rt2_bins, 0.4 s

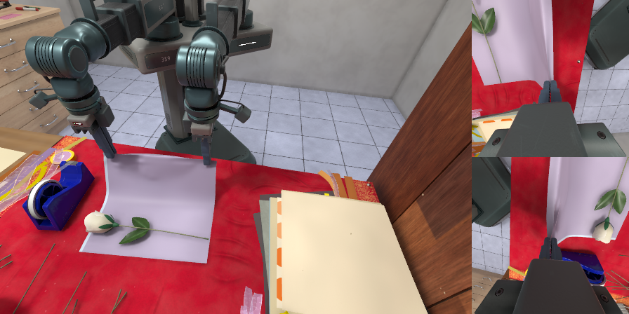R 444 -490 762, -8 6 -99, 78 -61 -10, 2. L 593 -302 762, -8 7 -99, -78 61 11, 2. Camera 960 -498 1158, -58 45 -68, 58 82 5

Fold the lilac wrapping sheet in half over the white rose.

0 151 110 133 148 150 129 255 152 109 133 147 150 129 255
